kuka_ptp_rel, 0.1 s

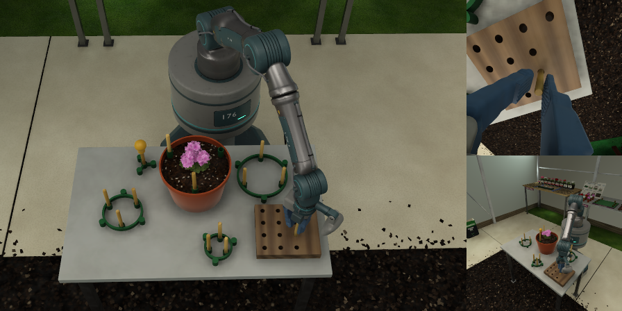R joints 2 53 77 0 50 59, 694 -18 87, 0 0 -100, 87 49 0, 19. Torso joints 28. Base. Camera 1368 -579 1657, -52 25 -82, 41 91 2

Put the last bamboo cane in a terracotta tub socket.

; hold
